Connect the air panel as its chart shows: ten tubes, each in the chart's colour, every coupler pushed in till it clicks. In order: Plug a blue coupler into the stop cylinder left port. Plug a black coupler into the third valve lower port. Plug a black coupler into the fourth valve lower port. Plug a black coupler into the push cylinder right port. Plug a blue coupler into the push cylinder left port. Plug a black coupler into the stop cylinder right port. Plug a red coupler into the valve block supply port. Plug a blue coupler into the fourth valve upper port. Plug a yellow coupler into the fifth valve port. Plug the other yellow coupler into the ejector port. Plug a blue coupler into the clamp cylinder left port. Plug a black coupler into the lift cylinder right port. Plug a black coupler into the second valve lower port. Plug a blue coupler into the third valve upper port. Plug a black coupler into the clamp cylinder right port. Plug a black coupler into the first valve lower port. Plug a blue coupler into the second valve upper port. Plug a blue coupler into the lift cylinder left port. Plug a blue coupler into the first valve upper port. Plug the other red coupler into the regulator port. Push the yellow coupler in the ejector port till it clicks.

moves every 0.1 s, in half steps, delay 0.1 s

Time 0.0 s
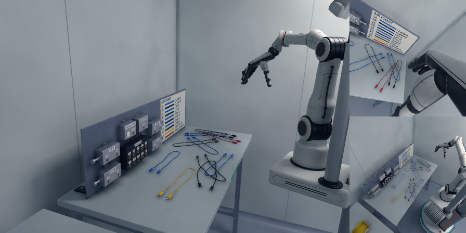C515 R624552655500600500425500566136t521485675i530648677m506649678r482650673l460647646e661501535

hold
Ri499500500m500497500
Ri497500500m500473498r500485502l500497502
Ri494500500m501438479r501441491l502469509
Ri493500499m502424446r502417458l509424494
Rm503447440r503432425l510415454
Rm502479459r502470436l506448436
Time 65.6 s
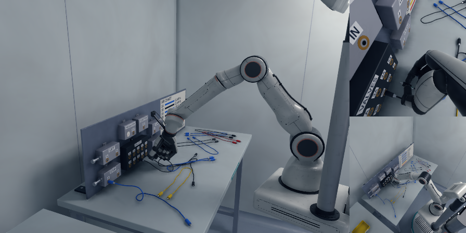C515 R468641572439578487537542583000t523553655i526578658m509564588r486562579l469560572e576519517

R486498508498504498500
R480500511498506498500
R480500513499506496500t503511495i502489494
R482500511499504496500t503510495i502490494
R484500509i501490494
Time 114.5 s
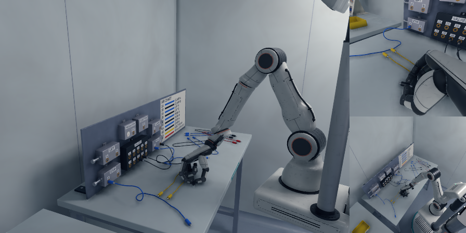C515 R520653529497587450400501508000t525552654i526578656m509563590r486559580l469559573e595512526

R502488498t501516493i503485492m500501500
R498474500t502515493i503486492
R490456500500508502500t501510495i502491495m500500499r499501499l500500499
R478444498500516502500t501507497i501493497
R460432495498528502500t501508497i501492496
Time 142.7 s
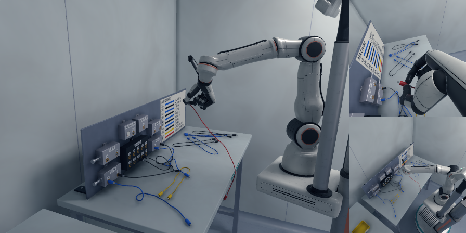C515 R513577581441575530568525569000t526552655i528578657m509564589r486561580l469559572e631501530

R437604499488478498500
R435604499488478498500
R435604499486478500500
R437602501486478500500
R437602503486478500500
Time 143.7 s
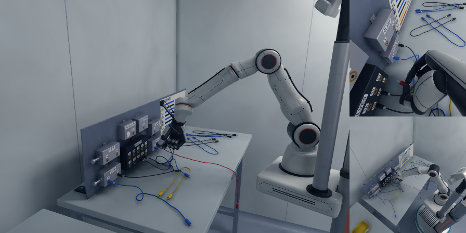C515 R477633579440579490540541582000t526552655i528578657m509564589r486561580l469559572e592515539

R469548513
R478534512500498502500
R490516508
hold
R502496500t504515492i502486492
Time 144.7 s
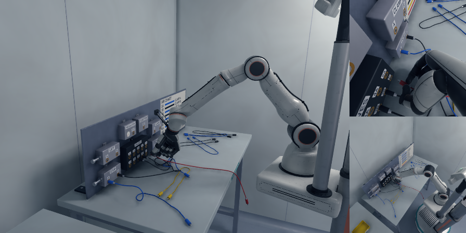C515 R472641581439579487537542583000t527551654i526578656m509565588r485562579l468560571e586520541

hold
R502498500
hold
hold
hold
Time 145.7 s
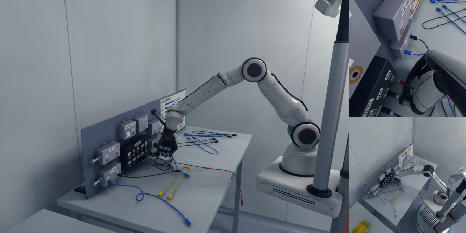C515 R469642582445581482535543583000t527551654i526578656m509564589r485562579l469559572e583523543

R492500509497494495500
R493498505498496498500t501508496
R495496503
R497496504
R497496504
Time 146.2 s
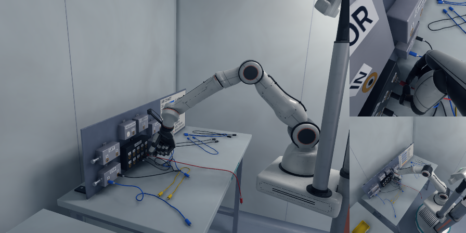C515 R467642584448582478533543584000t526551655i526578656m509564589r485561580l469559572e581525545

hold
R498494502
Rt502510495i502492495
R500494500t502511494i502490494
Rt502513493i502488493
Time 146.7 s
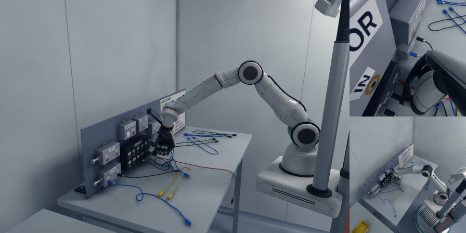C515 R467642584448582478533543584000t526552654i526578656m509564589r485561580l469559572e581525545

Rt502515493i502486493
Rt502516492i503485492
Rt502517491i503484491
R500496500
R498494502
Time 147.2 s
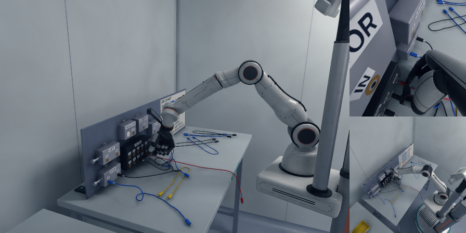C515 R467642584448582478534543584000t526552655i526578657m509564589r485561580l469559572e581525545

R496494501
hold
R494494499
R494492501
R494492501
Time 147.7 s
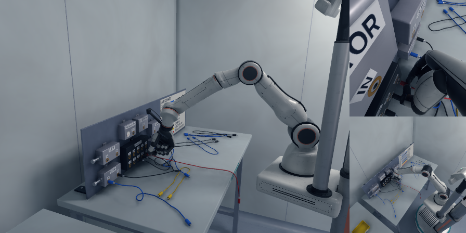C515 R467642584448582478534543584000t525552654i526578657m509564589r485561580l469559572e581526545

R494492501
R492492501
R490492500
R490492500
R490492500
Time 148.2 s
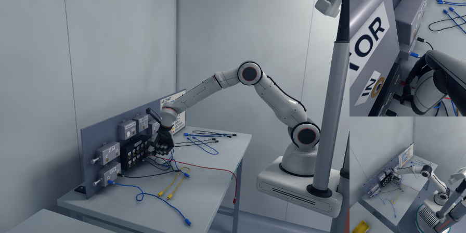C515 R466642584448583478534543583000t525552654i526578657m509564589r485561580l469559572e580526545

R490492500
R487492502
R487492502
R487492502
R487492502
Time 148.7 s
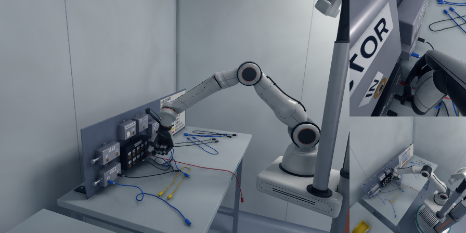C515 R466642585448583478534543583000t524552654i526579657m509564589r485561580l469559572e580527545

R485492504t503516492i504483490
hold
hold
hold
hold
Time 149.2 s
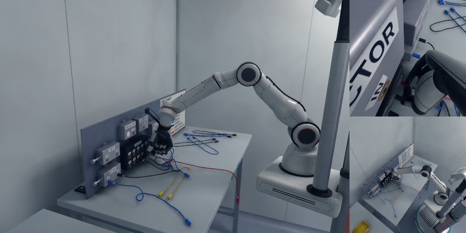C515 R465642585448583478534543583000t523553654i526579657m509564589r485561580l469559572e579527546

R496496499t502511494i502488493
R500498500500500500500t501503498i501496498
Rt500499500i500501500
R502498500t500499500i500502500
Rt500498500i500502500
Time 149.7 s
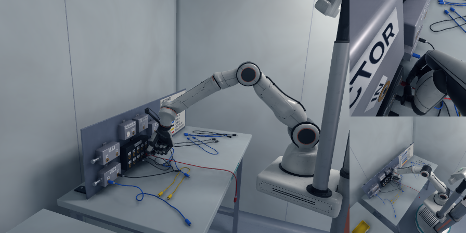C515 R465642585448582478534543583000t523552654i526580657m509564589r485561580l469559572e579527546

R504498499t500497500i499502500
R511494498t500493501i499508500m500499503r500499502l500499502
R519488497t501491501i499510500m500499508r501496505l501498505
R529480497t501495500i499507500m500499508r500497509l502496506
R535478496m499500509r500500506l501498507
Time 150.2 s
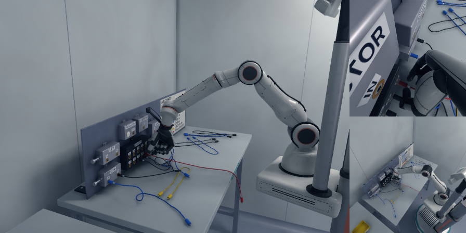C515 R468640585448582478534543583012t524543655i525590657m509562596r486557585l469557577e582524545

R525484496m499500508r500500504
R510494500m500499507r500500503l500501504
Rm500500503r500500503l501500503
Rm500500502r500500503
Rr500500503l501499502
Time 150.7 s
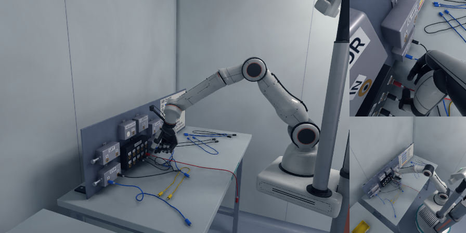C515 R471638584448583478534543583012t524543654i524591657m509562604r486558591l470556584e585522545

Rr500499502
hold
hold
hold
hold
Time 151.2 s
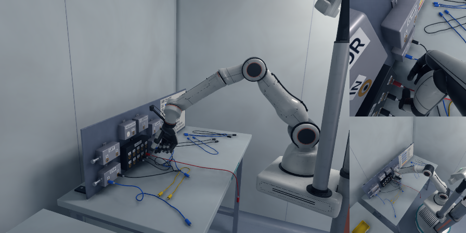C515 R471638584448583478534543583012t524543654i524591657m509562605r486557593l470555585e585522545

hold
hold
hold
hold
hold
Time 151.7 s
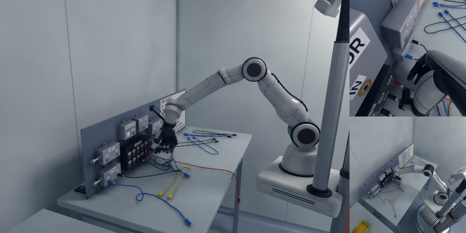C515 R471638584448583478534543583012t524543654i524591657m509562605r486557593l470555585e585522545

hold
hold
hold
hold
hold
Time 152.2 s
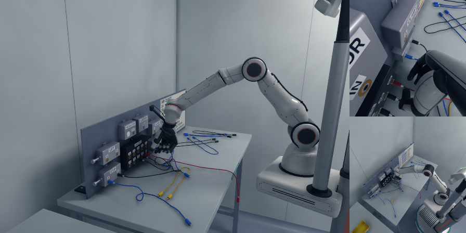C515 R471638584448583478534543583012t524543654i524591657m509562605r486557593l470555585e585522545

R515488495
R529478487
R535472476504494501500
R534474465508488501500
R526482456512478502500
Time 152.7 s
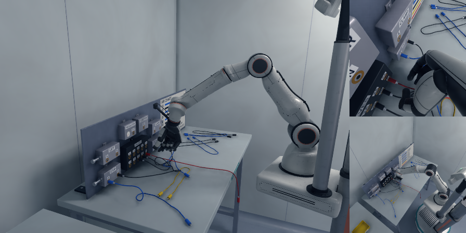C515 R477633579448583479530541586012t524543654i524591657m509562605r486557593l470555585e592516541

R518490444514470500500
R514496433518462503500
R514498421519454505500
R517500412517448505500
R518500408515446507500
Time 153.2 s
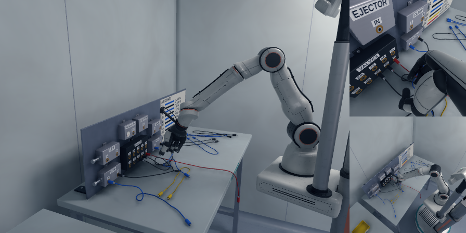C515 R481632560455585474493526596012t524543654i524591657m509562605r486557593l470555585e600510534

R518502408511446508500
R518504410507444507500
R520506410503442507500
R520506410501442508500
R520506408498442510500
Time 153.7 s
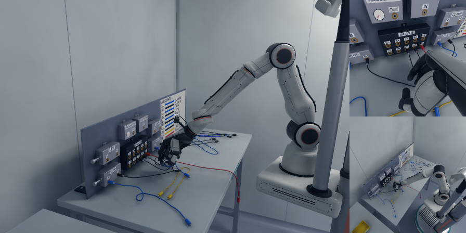C515 R486634533467585459442516580012t524543654i524591657m509562605r486557593l470555585e607507531

R520506408498444510500
R520508408498442512500
R520510408498442512500
R522510410500444512500
R520506410500444514500
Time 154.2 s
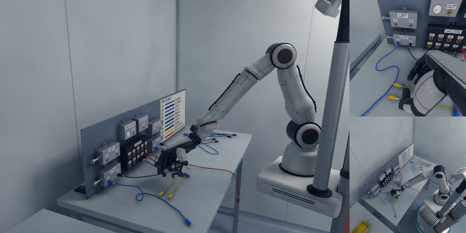C515 R493636507485584447408508539012t524543654i524591657m509562605r486557593l470555585e606507530

R520504406500442512500
R520502408500444510500
R519502412501444508500
R519502412501444504500
R518502422504452503500
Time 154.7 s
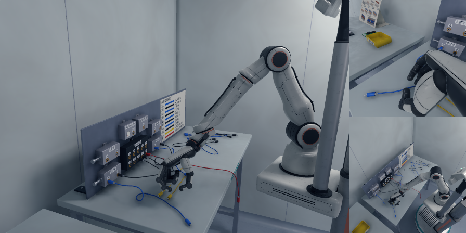C515 R500638481508585448401500485012t524543654i524591657m509562605r486557593l470555585e598511527

R515500436504460503500
R513502449502466502500
R508508463502474500500
R504516476500486500500
R502520486500492502500
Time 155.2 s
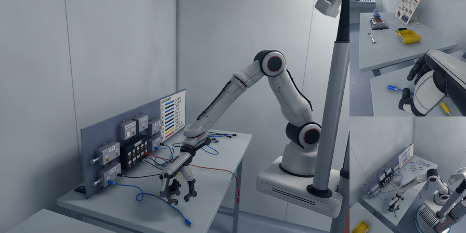C515 R504641468521587455409501458012t524543654i524591657m509562605r486557593l470555585e592515524

R501512496
hold
R502498502
hold
R503500496
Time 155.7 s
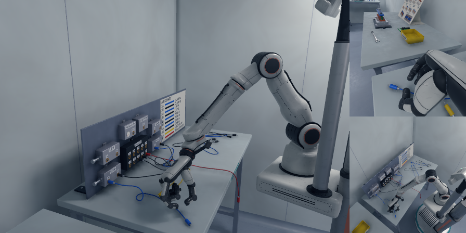C515 R504643468521587455410500456012t524543654i524591657m509562605r486557593l470555585e590516524

R512506478
R524514457
R524526457500498500500
R517534471
R509530485
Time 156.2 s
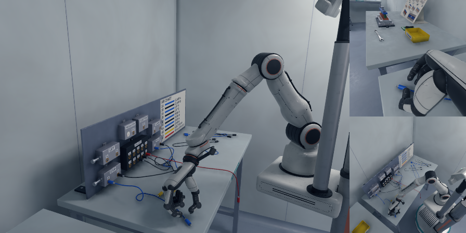C515 R508649459522587456410500456012t524543654i524591657m509562605r486557593l470555585e589518520

R505524497
R502516502
R502512502t500502501i500497500
R502506500t500505501i500495500
Rt500504500
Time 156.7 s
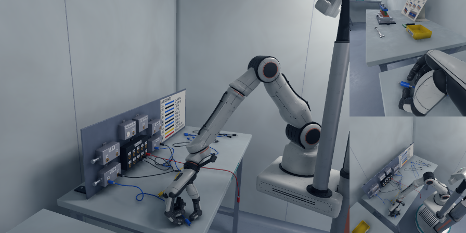C515 R508653459522587455410500456008t525545655i525588657m509562605r486557593l470555585e586520519

Rt500503500i501495500
Rt500502500i501495500
Rt499502500i500495500
Rt499503500i500495500
Rt499503500i500495500
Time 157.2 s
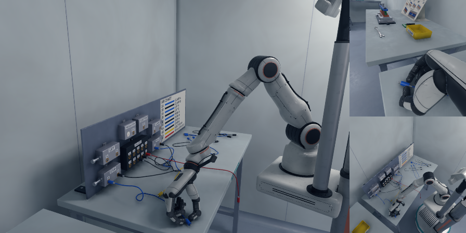C515 R508653459522587456410500456001t525549654i526581657m509562605r486557593l470555585e586520519

Rt499503500i500495500
Rt499500500i500499499
Rt500504498i501496497m500500498r500500498l500501497
Rt500507497i501493496m500500495r500500496l501500496
Rt500508497r500500496l501501496
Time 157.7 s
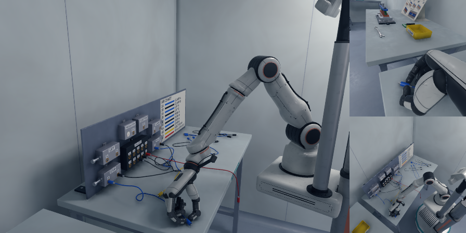C515 R508653459522587456410500456000t525551654i526578656m509562603r486557591l470556582e586520519

Rt500508497i501492497m500500495r500500496l501501496
Rm500500496r500500496l501501496
Rt500509497m500500496r500501496
Rm500500496r500501496l500501497
Rm500500496r500501496l500501497
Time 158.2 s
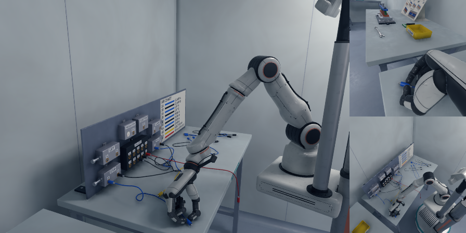C515 R508653459522587456410500456000t525551654i526578656m509562596r486558585l470557577e586520519

Rm500500496r499501496l500501497
Rm500501496l500501497
Rm500501497r499502498
R502498500t501510496i502491495m500502498l500501499
R502488500t502516493i503485492r500502499
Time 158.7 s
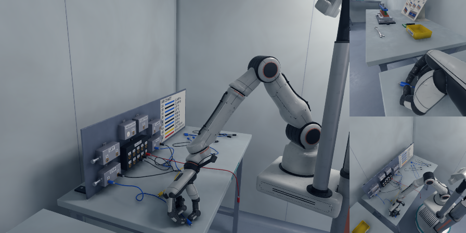C515 R508653459522587456410500456000t525551654i526578656m509563590r486559580l469559573e586520519

R499472504500502500500t502515493i503486492r500502499
R496452513498510502500t501511495i502490495m500500499r500502498l500501499
R489438527497518504500t501509496i502492496
R485426542497528504500
R478416555497538504500t501511495i501490495
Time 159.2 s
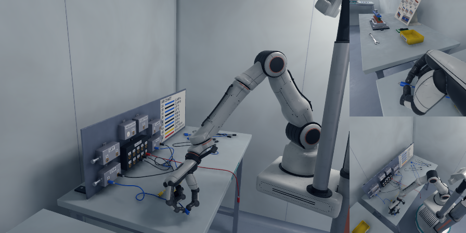C515 R505639464513586451405497469000t525551654i527578657m509564589r486561579l468560572e597512522

R477412565497544506500t501513494i501488494
R475408573497550506500t502515493i502486493
R474412581497554504500t502516492i503485491
R471418584495556503500t502518491i503484490
R473432587496556499500
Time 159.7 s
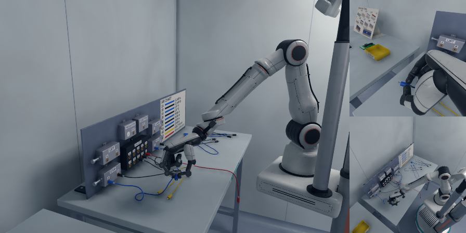C515 R496616484485584448402493517000t525552655i527578657m509564589r486561579l468560572e620503527

R474444589498558498500
R474460589498558498500i498483489
R476474589497560495500
R476482591495560493500t505518490
R476488591495558493500t506518491i504484490
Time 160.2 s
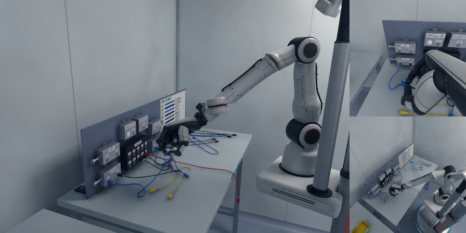C515 R488605509462582458425499566000t523552654i526578657m509564589r486561579l468560572e627501528

R478496592493558493500
R478504592493558493500
R478510592491558492500
R478516592489558492500
R480522592487558494500
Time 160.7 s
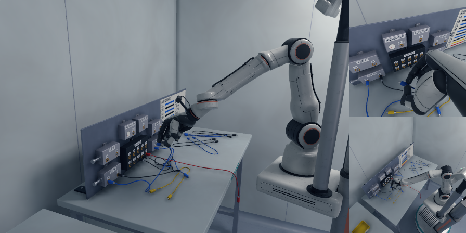C515 R481607535450582474470511595000t524552654i526577657m509564589r486561579l468560572e618503528

R480528592487558494500
R480538592487558494500
R480544594485556495500
R483546588484552497500
R484546578486548498500
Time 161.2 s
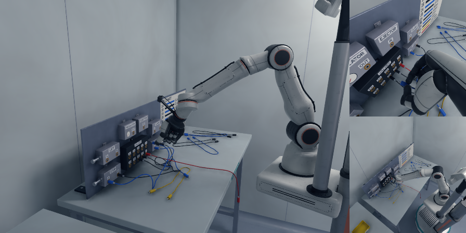C515 R475617560444582489522527594000t524552654i526577657m509564589r486561579l468560572e600510531

R479548561492536499500
R476548543496522499500
R477542526
R481530515500502502500
R491514507
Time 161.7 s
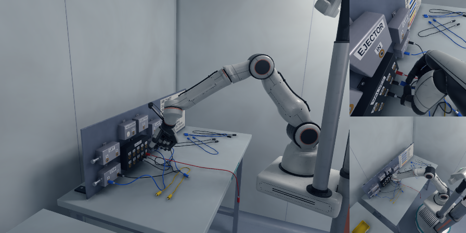C515 R468630572444582496539531587000t524552654i526577657m509564589r486561579l468560572e586519535

hold
Rt505516492i503486492
Rt505512494i502490494
Rt504508496i500493496m500501499
hold
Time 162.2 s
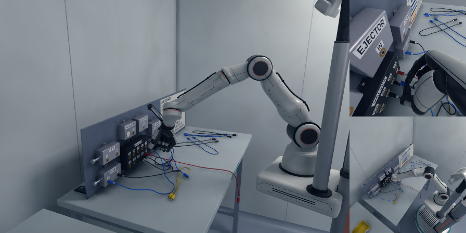C515 R468630572443582496539531587000t525552655i526578657m509564588r486561579l468560572e586520535

R497498504500500498500m499500500
R488500510499500494500m500499501
R482500513497498491500
R481500515497498493500
R486498512497498495500t502510495i502491495
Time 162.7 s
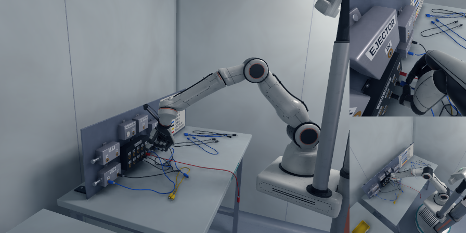C515 R464631574448585494540530587000t526552655i526578657m509564589r486561579l468560572e582523536

R493498507i502492496
R497496504t502509496i501493496
R500496502
R500496502
R498496502
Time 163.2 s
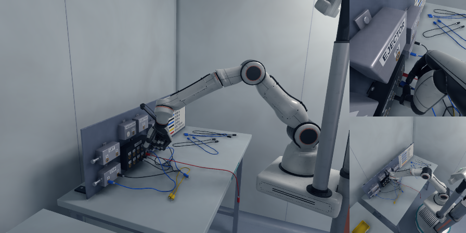C515 R463631575449586493540531586000t526552655i526578657m509564589r486561579l468560572e580525537

hold
Ri502492496
Rt502511495i502490495
Rt502513494i502488494
Rt503515492i503486492
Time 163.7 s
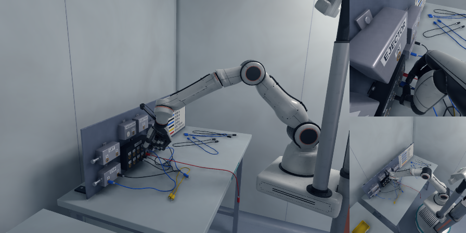C515 R462631575449586493540531586000t526552655i526578657m509564589r486561579l468560572e580525537

R500494502t503517491i503484491
R498494502t503518491i503483490
R496492501
hold
R495492503
